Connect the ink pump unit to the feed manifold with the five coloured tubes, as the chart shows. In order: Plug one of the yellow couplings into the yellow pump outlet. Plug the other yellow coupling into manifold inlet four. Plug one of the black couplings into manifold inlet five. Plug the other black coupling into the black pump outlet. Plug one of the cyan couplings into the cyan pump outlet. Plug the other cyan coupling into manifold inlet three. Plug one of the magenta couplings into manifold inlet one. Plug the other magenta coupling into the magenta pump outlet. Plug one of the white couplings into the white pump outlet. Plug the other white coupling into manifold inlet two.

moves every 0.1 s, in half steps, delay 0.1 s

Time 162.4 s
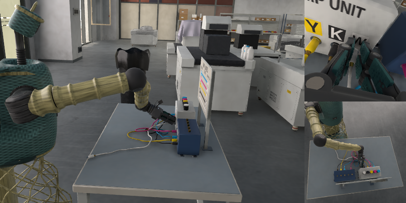C518 R538665666590544496496500400014e482576565

hold
hold
R500500500500500500500
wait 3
R500500500500500500518
hold
hold
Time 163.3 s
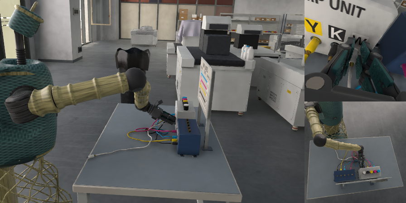C518 R538665666590544497496500400020e482576565

hold
R494494500
R484486498
R467474492500502500500
R446462478
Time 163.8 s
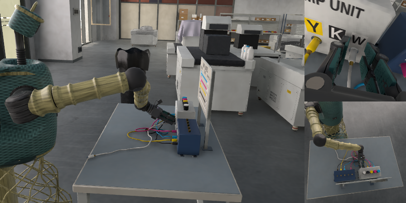C518 R537663666590544497496500400032e482575565

R429456461499500504500
R419460442496498511500
R417470426490496520500
R419480419488492527500
R420486417486490533500
